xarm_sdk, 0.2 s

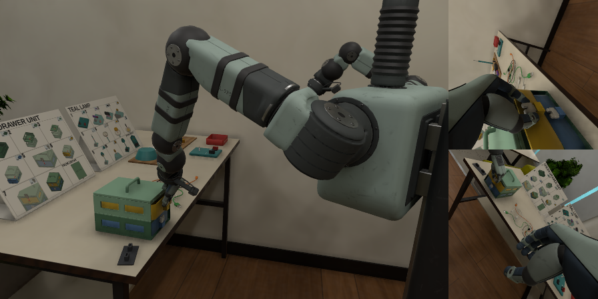R 413 -312 1096, 1 1 -100, 77 63 1, 32, tips 13 17 105, 17 61 106, 3 61 106, -10 62 102. L 564 120 897, 35 14 -93, -47 88 -4, 9, tips 13 -25 104, 13 -54 105, 6 -37 53, -9 -37 47. Base. Camera -167 724 1323, 63 -73 -27, -75 -66 4
right.set_servo_cartesian([413.3, -311.8, 1095.6, 179.4, 0.0, 129.3])
right.set_gripper_position(334)
right.move_thumb(13.0, 16.9, 104.8)
right.move_index(17.4, 61.2, 105.6)
right.move_middle(3.3, 61.1, 105.9)
right.move_ring(-10.3, 62.1, 102.4)
left.set_servo_cartesian([564.5, 119.6, 896.8, -177.3, 22.1, -150.9])
left.set_gripper_position(90)
left.move_thumb(12.5, -24.7, 104.4)
left.move_index(12.6, -54.3, 105.2)
left.move_middle(5.7, -37.3, 53.0)
left.move_ring(-8.7, -36.6, 47.1)
base.move(0.0, 0.0, 0.0)

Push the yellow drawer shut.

right.set_servo_cartesian([413.6, -311.9, 1095.4, 179.4, -0.1, 129.3])
right.set_gripper_position(333)
right.move_thumb(12.9, 17.0, 104.8)
right.move_ring(-10.4, 62.2, 102.4)
left.set_servo_cartesian([564.3, 119.7, 891.3, -177.4, 22.1, -150.9])
left.set_gripper_position(0)
left.move_thumb(13.2, -35.5, 101.5)
left.move_index(14.8, -43.8, 102.3)
left.move_middle(5.7, -37.3, 52.9)
left.move_ring(-8.7, -36.6, 47.2)
base.move(0.2, 0.0, 0.0)
